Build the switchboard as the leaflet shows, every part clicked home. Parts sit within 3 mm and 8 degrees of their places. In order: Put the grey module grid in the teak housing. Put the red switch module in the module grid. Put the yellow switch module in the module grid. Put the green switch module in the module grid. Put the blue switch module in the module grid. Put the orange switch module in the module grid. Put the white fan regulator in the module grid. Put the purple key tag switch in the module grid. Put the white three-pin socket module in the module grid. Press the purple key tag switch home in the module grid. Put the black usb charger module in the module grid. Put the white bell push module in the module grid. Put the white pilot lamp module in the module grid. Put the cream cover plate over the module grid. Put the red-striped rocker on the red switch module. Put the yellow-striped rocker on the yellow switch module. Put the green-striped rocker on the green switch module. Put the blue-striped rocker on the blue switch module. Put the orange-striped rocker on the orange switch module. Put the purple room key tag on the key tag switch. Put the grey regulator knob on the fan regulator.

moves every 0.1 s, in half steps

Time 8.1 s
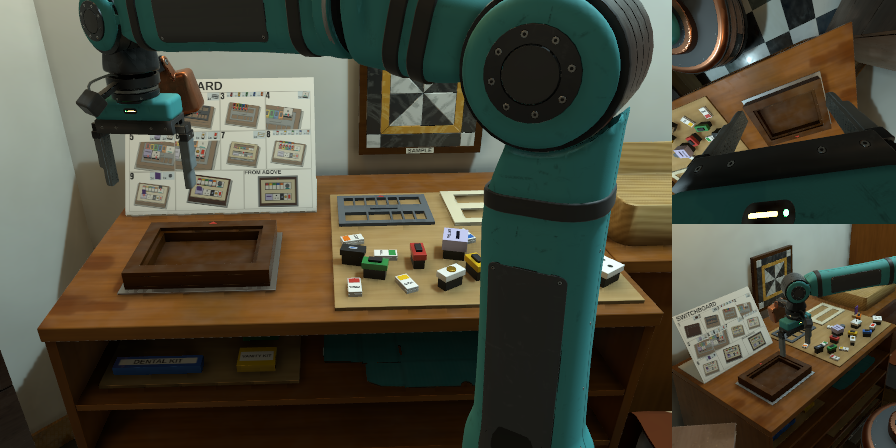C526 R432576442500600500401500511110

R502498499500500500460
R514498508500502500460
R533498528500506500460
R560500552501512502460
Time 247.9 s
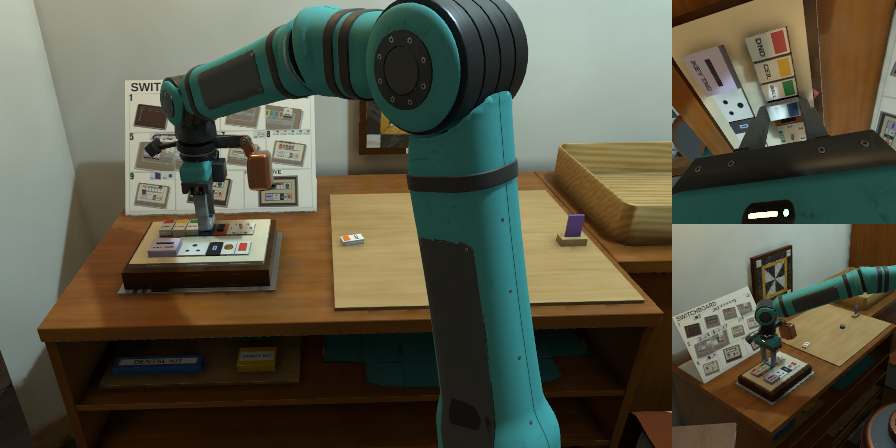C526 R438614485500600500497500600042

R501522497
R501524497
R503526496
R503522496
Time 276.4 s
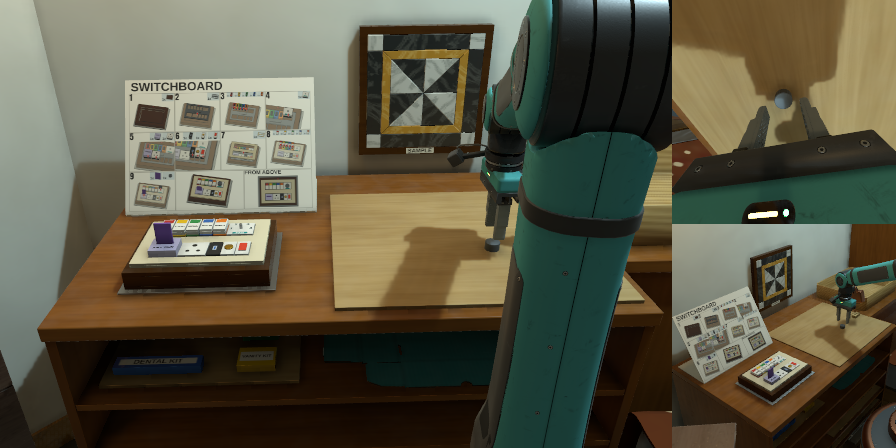C526 R574619485500600500497500600044

hold
R499498498
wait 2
R501516497
R500532496
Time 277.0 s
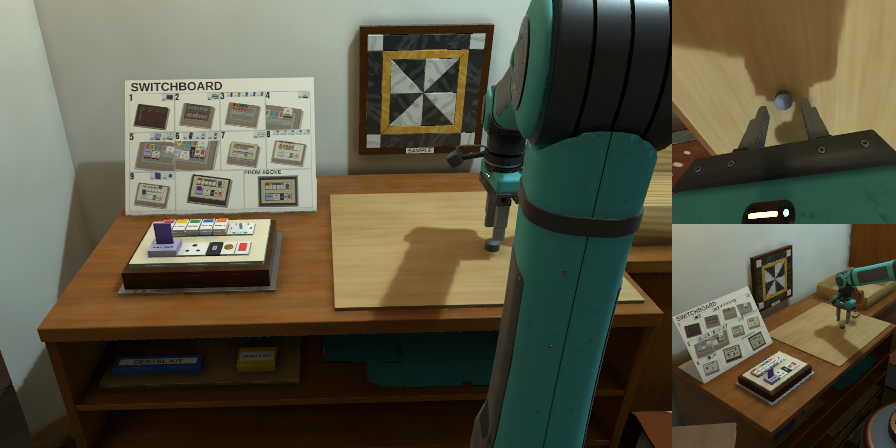C526 R574621484500600500497500600044

R500542496
R499538498
R499524498
hold
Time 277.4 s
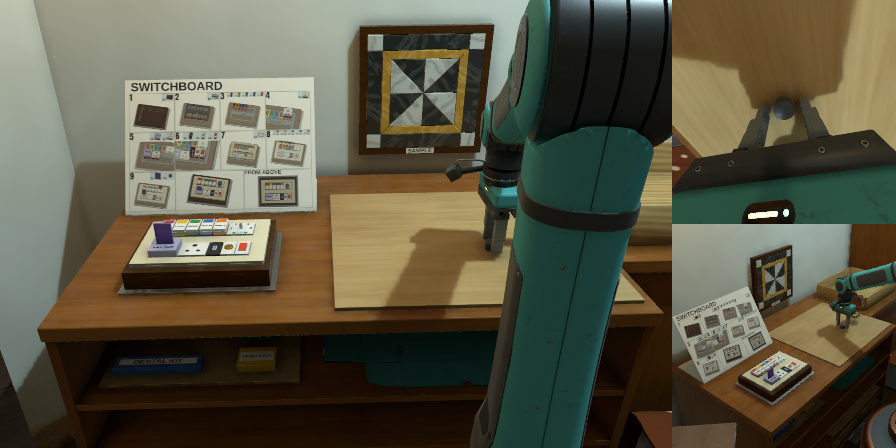C526 R574627484500600500497500600044

hold
R499498498500500500460
R499498498500500500460
R500498500500500500468
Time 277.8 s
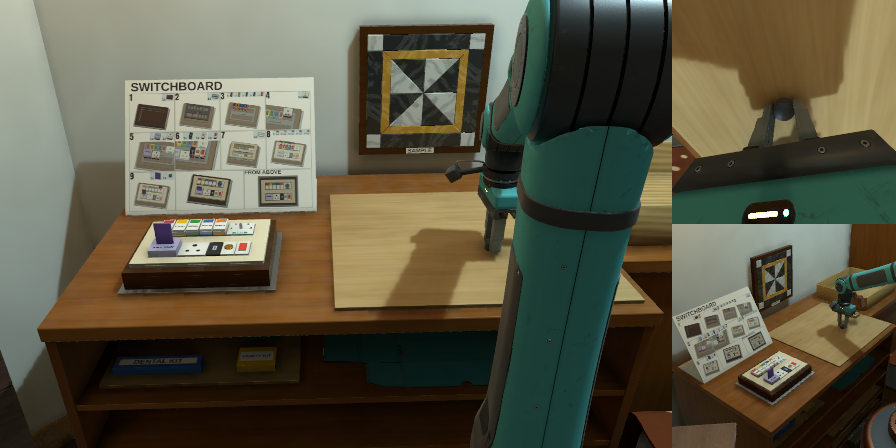C526 R574627484500600500497500600027

hold
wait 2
R496472497
R487446498
R461422499
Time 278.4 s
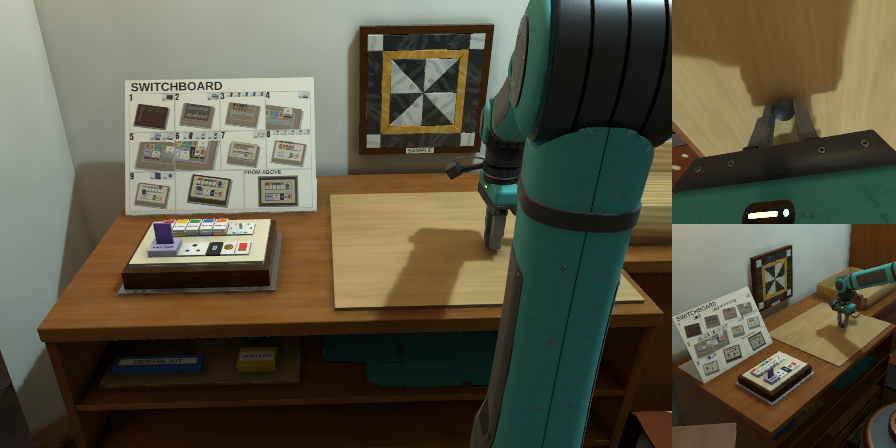C526 R573624484500600500497500600027

R429418500
R400428500
R382442500
R370460500
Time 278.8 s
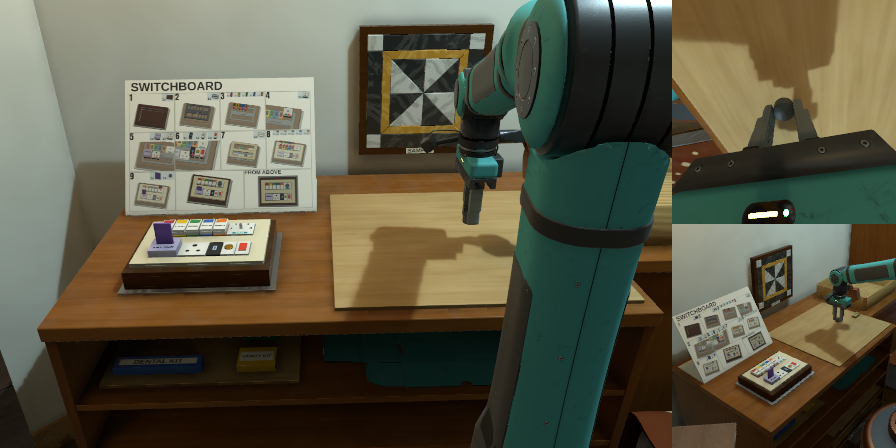C526 R559612484501600500497500600027

R366472500
R364480501
R363484499
R363488499
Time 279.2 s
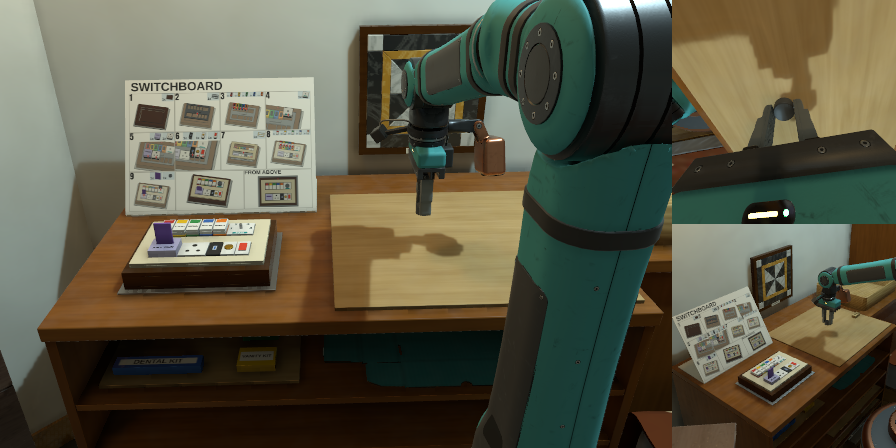C526 R537608485501600500497500600027

R363492499
R364494501
R364498501
R361498500
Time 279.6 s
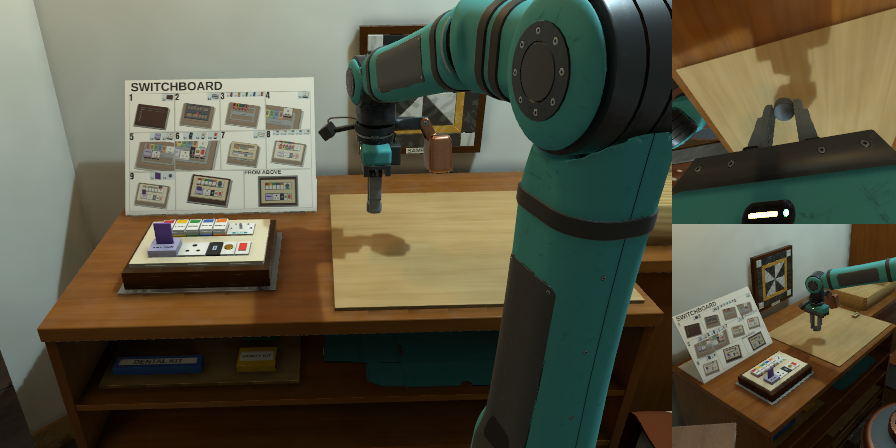C526 R514607485501600500497500600027

R361498500
R361500500
R364500501
R364500501
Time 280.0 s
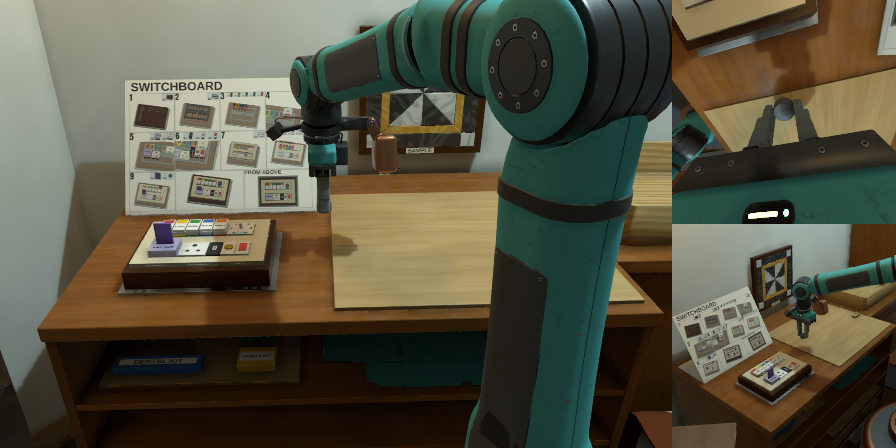C526 R491606485501600500497500600027

R364500501
R364500501
R368502501
R382508500
